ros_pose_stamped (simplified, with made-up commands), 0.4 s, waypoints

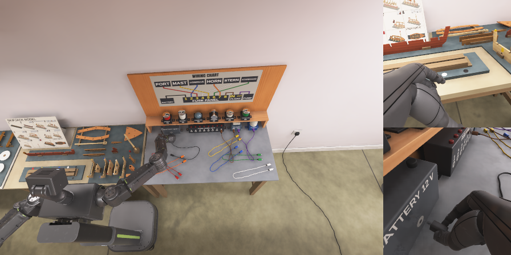R 621 -460 36, 54 22 -81, 1 -97 -26, 3, tips 16 28 105, 13 50 105, 5 38 53, -9 36 47, -18 35 43. L 170 392 77, 10 -56 -82, -99 -17 0, 60, tips 13 11 103, 13 -88 104, 5 -37 63, -8 -34 55, -18 -32 50. Base. Camera -168 -711 1538, 50 4 -87, -2 -100 -6
right_pose: {position: {x: 0.6211, y: -0.4603, z: 0.0359}, orientation: {x: -0.951, y: 0.031, z: -0.280, w: 0.126}}
right_gripper: {position: 0.0031}
right_thumb: {thumb_x: 0.0159, thumb_y: 0.0284, thumb_z: 0.1047}
right_index: {index_x: 0.0134, index_y: 0.0500, index_z: 0.1054}
right_middle: {middle_x: 0.0054, middle_y: 0.0382, middle_z: 0.0528}
right_ring: {ring_x: -0.0089, ring_y: 0.0360, ring_z: 0.0473}
right_little: {little_x: -0.0182, little_y: 0.0347, little_z: 0.0430}
left_pose: {position: {x: 0.1703, y: 0.3918, z: 0.0768}, orientation: {x: 0.729, y: -0.616, z: 0.229, w: 0.193}}
left_gripper: {position: 0.0604}
left_thumb: {thumb_x: 0.0127, thumb_y: 0.0106, thumb_z: 0.1032}
left_index: {index_x: 0.0131, index_y: -0.0883, index_z: 0.1041}
left_middle: {middle_x: 0.0052, middle_y: -0.0365, middle_z: 0.0626}
left_ring: {ring_x: -0.0085, ring_y: -0.0340, ring_z: 0.0553}
left_little: {little_x: -0.0181, little_y: -0.0323, little_z: 0.0504}
base: {forward: 0.0000, left: 0.0000, turn_left: 0.000}

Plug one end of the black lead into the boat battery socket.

right_pose: {position: {x: 0.6310, y: -0.4611, z: 0.0327}, orientation: {x: -0.953, y: -0.011, z: -0.270, w: 0.136}}
right_gripper: {position: 0.0000}
right_thumb: {thumb_x: 0.0144, thumb_y: 0.0346, thumb_z: 0.1026}
right_index: {index_x: 0.0142, index_y: 0.0435, index_z: 0.1034}
right_middle: {middle_x: 0.0054, middle_y: 0.0372, middle_z: 0.0538}
right_ring: {ring_x: -0.0089, ring_y: 0.0360, ring_z: 0.0483}
right_little: {little_x: -0.0178, little_y: 0.0340, little_z: 0.0433}
left_pose: {position: {x: 0.1705, y: 0.3917, z: 0.0768}, orientation: {x: 0.729, y: -0.616, z: 0.229, w: 0.193}}
left_gripper: {position: 0.0603}
left_thumb: {thumb_x: 0.0127, thumb_y: 0.0103, thumb_z: 0.1033}
left_index: {index_x: 0.0131, index_y: -0.0891, index_z: 0.1041}
left_middle: {middle_x: 0.0049, middle_y: -0.0363, middle_z: 0.0629}
left_ring: {ring_x: -0.0085, ring_y: -0.0341, ring_z: 0.0552}
left_little: {little_x: -0.0179, little_y: -0.0323, little_z: 0.0503}
base: {forward: 0.0000, left: 0.0001, turn_left: 0.000}
